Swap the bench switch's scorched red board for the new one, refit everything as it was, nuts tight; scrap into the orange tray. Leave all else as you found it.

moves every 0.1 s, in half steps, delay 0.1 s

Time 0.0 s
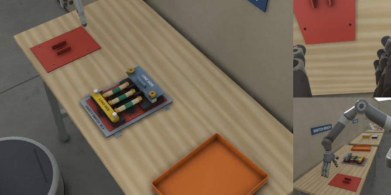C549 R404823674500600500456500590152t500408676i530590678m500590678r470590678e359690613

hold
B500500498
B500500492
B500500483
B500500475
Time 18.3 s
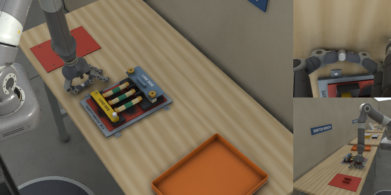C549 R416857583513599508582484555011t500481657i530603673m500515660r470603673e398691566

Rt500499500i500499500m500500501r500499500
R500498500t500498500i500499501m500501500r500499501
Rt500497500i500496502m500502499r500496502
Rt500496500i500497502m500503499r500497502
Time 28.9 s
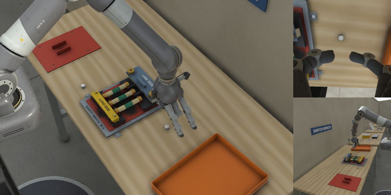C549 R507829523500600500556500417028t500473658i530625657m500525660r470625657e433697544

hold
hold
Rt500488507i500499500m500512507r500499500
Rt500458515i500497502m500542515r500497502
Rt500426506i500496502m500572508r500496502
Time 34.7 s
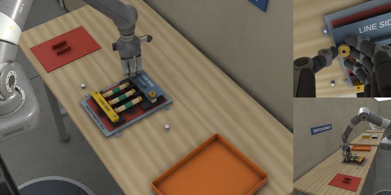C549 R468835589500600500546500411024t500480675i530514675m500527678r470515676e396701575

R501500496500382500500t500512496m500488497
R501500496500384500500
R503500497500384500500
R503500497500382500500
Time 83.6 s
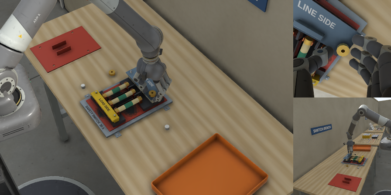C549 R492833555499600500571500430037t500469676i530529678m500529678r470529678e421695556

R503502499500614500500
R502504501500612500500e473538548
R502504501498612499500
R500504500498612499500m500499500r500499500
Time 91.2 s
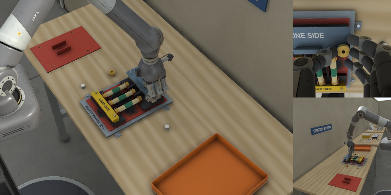C549 R491834555500600500575500434024t500478675i530518677m500525679r470516677e420696557

R501500498500390500500
R501500498500388500500
R501500498500390500500
R501500498500390500500e522486459
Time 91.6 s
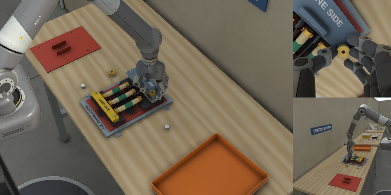C549 R491834554501600500599500513024t500478675i530518677m500525679r470516677e426691547

R503500499499390502500
R503500499499390502500
R503500499500390500500
R502500501502390501500
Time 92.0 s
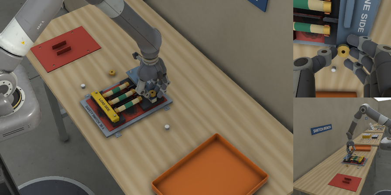C549 R492834554501600500564500577024t500478675i530518677m500525679r470516677e431689538

R502500501499390502500
R502500501499390502500
R501500503500390500500e519498464
R501500503500390500500
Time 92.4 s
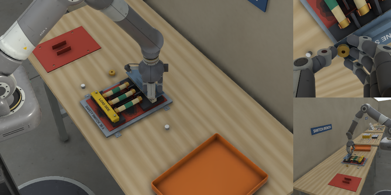C549 R492834554500600500483500599024t500478675i530518677m500525679r470516677e436688528

R501500503500390500500
R499500502500390500500
R500500500499390502500
R499500502499390502500e516508465
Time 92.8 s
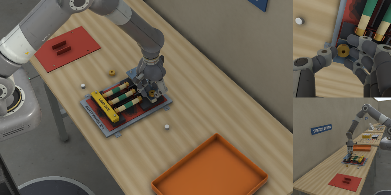C549 R492834554500600499410500543024t500478675i530518677m500526679r470516677e440689520

R499500502502390501500
R500498500500416500500
R498496499500462500500
R497494501
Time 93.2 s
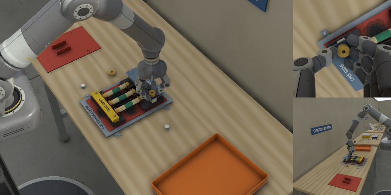C549 R492834554500600500400500494024t500479675i530518677m500526679r470516677e442690514

R500490500i500499500m500490497r500499500
R501488498
R501488498
R500492500500500500500
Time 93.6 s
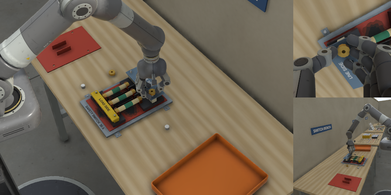C549 R492831554500600500400500495024t500479675i530517677m500526679r470515677e441688513

hold
hold
R500488500
R500474500
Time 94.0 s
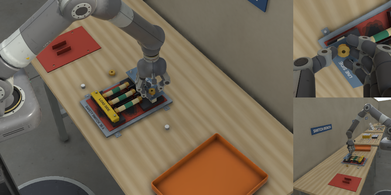C549 R492830554500600500400500495024t500479675i530517677m500526679r470515677e441687513

R503456497500506500500
R509448492499512502500
R522462486499522502500
R535486478499534502500
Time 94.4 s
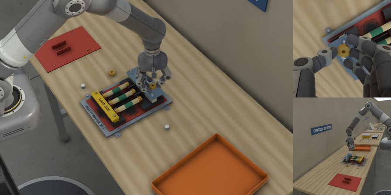C549 R495821553500600500400500505024t500479675i530517677m500526679r470515677e438683511

R548514470499546502500
R557534462501558503500
R565546457501568503500t500507498m500489496
R570550454500572500500e540552507
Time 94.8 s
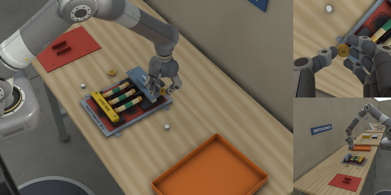C549 R509828543497600501415497553024t500479675i530517677m500526679r470515677e444691511

R565552457500566500500e537554508
R555556464502558501500
R539566471502542501500
R525572481501526498500
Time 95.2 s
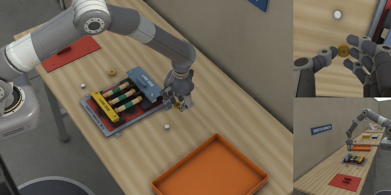C549 R520842536496600503442496581024t500478675i530517677m500526679r470515677e453704511

R511562493499512497500
R502544501
R499526502501500498500
R498516499
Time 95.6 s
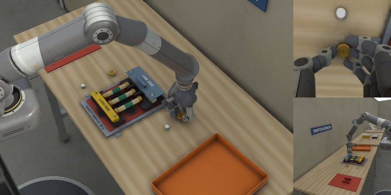C549 R521851536497600502445497583024t500478675i530517677m500526679r470515677e456712512

R500506500
hold
hold
hold
Rt500506498m500492498
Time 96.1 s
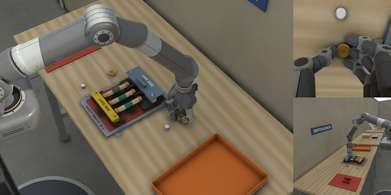C549 R521852536497600502445497583024t500478675i530517677m500526679r470515677e457713512

R500498500t500502499m500497499
Rt500499500i500501500m500501500r500501500
R500498500t500498500i500503500m500502500r500503500
R500498500t500496500i500504500m500503500r500504500
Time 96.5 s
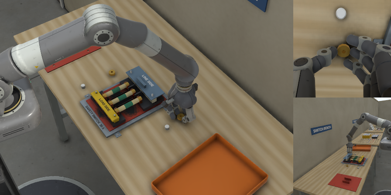C549 R521851536497600502444497583027t500477675i530518677m500528679r470515677e457712512

Rt500495500i500505500m500504500r500505500
Rt500491500i500509501m500506499r500512501
Ri500509501m500503499r500511501
Rm500500499r500509501
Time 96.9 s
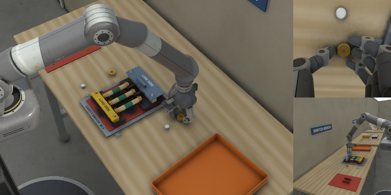C549 R521851536497600502444497583039t500470675i530526677m500533678r470526677e457712512

R500498500i500504501m500498500
R500488500
R498474499r500502500
R497452501500504500500
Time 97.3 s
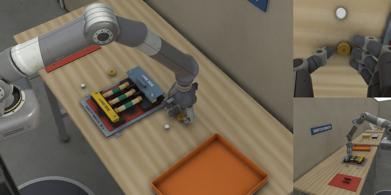C549 R521849536497600502444497583040t500468675i530530678m500531678r470530678e456710512

R494434506500508500500t500503501i500496500m500495500r500497501
R482432517500520500500t500504501i500495500
R467438529500536500500t500504500i500495500m500495500r500495500
R454452543498552499500t500502500i500499500m500499500r500499500
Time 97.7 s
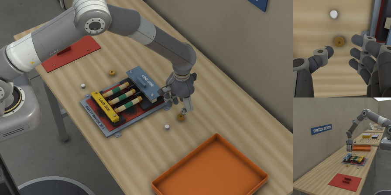C549 R516833541499600503464497593032t500471676i530525678m500526678r470526678e449698514

R442462554497566501500t500506498i500497499m500497499r500496499
R435466562497574501500t500503500i500498500m500498500r500497500
R432466564497578501500t500506498i500496499m500496499r500496499e438458570
R429466565497580501500t500512496i500493498m500493498r500494498
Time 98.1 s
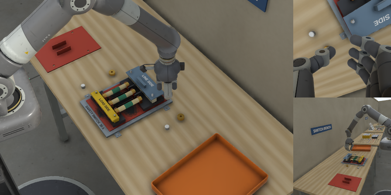C549 R503826552500600502513498599026t500474675i530523678m500524678r470524678e436688527

R431466565497578501500t500503500i500499500m500498500r500498500
R435468560497576501500t500497502i500502501m500501501r500501501
R439472555499570502500
R449486546499558502500
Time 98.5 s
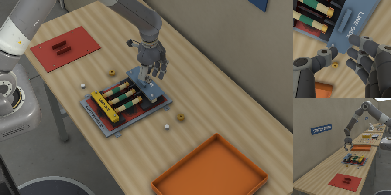C549 R488819566501600501565499576022t500476676i530523678m500522678r470522678e422681539

R461506535499546502500m500501500
R475534525499532502500t500499500
R484558516499518502500
R494564506500508500500
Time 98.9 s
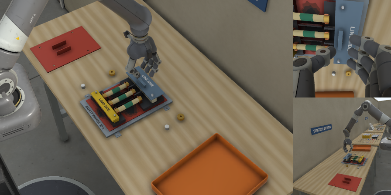C549 R482826572500600500583500556025t500475676i530523678m500523678r470523678e420684546

R497554501
R498538499
R500524500t500505500i500496500m500496500r500495500
R502512501i500495500m500495500
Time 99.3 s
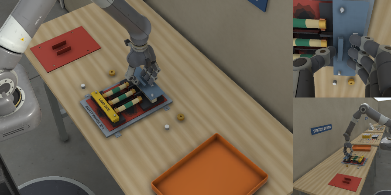C549 R481835572500600500583500556024t500475676i530523678m500523678r470522678e423689548

R500504500t500505500i500495500r500495500
R500502500t500505500i500495500m500495500r500494500
Rt500505500i500495500m500495500r500495500
Rt500501500i500495500m500495500r500494500
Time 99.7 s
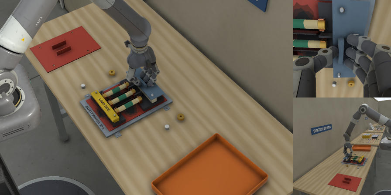C549 R481836572500600500583500556012t500480676i530516678m500516678r470515678e424690548

Ri500495500m500495500r500494500
Ri500495500m500495500r500494500
Ri500495500m500495500r500499500
Rt500500499i500495500m500495500
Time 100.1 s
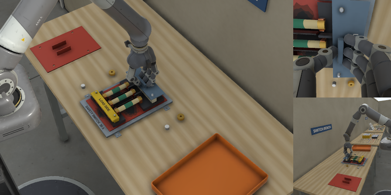C549 R481836572500600500583500556009t500479677i530511679m500511679r470511679e424690548

Rt500506498i500498499m500498499r500496498
Rt500514495i500496498m500496498r500492497
Rt500521492i500493496m500493496r500489496
Rt500521491i500491496m500491496r500489496
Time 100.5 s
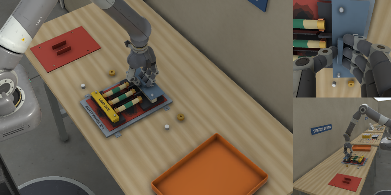C549 R481836572500600500583500556007t500480676i530510678m500511678r470510678e424690548

R500490500
R500480500
R500472500m500491496
R500468500
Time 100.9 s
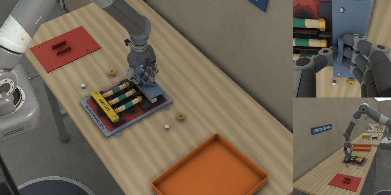C549 R481831572500600500583500556007t500480676i530510678m500511678r470510678e422688547

R497456501500498500500
R490448505500494500500
R478452514500484500500
R468466521497472501500
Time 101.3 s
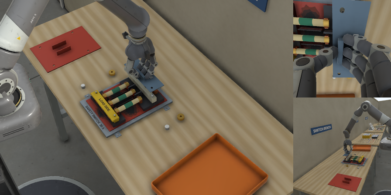C549 R478821574500600500578500563007t500480676i530510678m500510678r470510678e417681544

R453488533499460502500
R437508542500452500500
R426520549500444500500e475496517
R421522553500438500500
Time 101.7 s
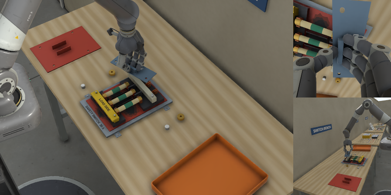C549 R464823584500600500547500588007t500480676i530510678m500510678r470510678e412679546

R421524553500436500500
R421524553500436500500
R421524553500436500500
R419524553499436502500
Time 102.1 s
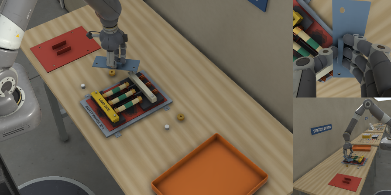C549 R446829596500600500499500600007t500480676i530510678m500510678r470510678e408680550

R419524553501438503500
R421524551502440501500
R432530545500444500500
R443538538500454500500
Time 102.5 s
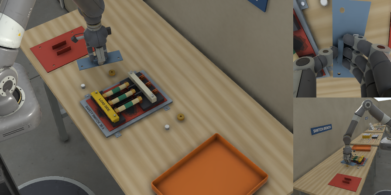C549 R431834605500600499459500591007t500480676i530510678m500510678r470510678e405683556

R461554527502470501500
R478564516502482501500
R489556507
R496542501500498500500
